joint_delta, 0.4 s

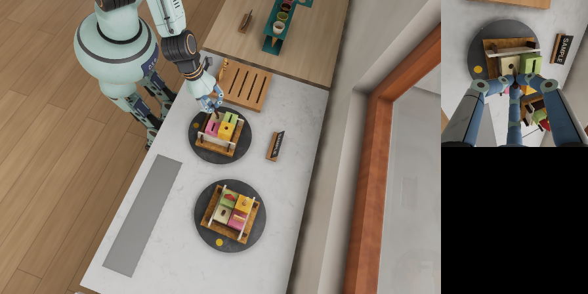R joints 32 14 126 54 21 -52, 413 -202 969, 41 1 -91, 80 -48 36, 6, tips 0 -9 146, 10 6 146, -10 6 146. Torso joints 281. Base. Camera 556 -676 1734, -8 40 -91, 94 34 7

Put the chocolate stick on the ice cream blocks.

R497508512550482448494t500508496i490495494m510495494 B500500500
